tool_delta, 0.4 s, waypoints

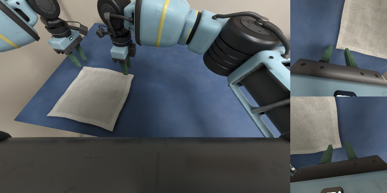R -82 322 323, -2 100 -3, 19 4 98, 39. L -306 322 373, 0 100 -3, -19 -3 -98, 39. Base. Head 0 61. Camera 372, 0 88 48, 100 0 0

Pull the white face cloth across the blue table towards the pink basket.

R498500534500500500500 L506496533500500500500 B500500500
